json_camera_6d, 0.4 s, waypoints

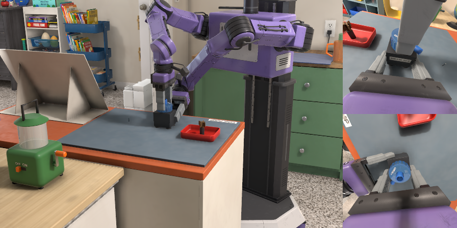R -25 -34 1661, 2 95 31, -38 29 -88, 54. L -15 8 1698, -34 66 -67, -92 -10 37, 66. Base. Camera 568, -2 -95 -31
{"right": {"position": [-0.025, -0.034, 1.661], "rotation": [0.927, 0.102, -0.362, -0.376, 0.292, -0.879], "gripper": 0.054}, "left": {"position": [-0.015, 0.008, 1.698], "rotation": [-0.178, -0.741, -0.647, -0.924, -0.100, 0.368], "gripper": 0.066}, "base": [0.000, 0.000, 0.000]}

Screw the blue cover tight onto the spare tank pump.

{"right": {"position": [-0.025, -0.031, 1.662], "rotation": [0.882, 0.132, -0.452, -0.471, 0.280, -0.837], "gripper": 0.070}, "left": {"position": [-0.015, 0.008, 1.698], "rotation": [-0.179, -0.741, -0.647, -0.924, -0.100, 0.370], "gripper": 0.056}, "base": [0.000, 0.000, 0.000]}
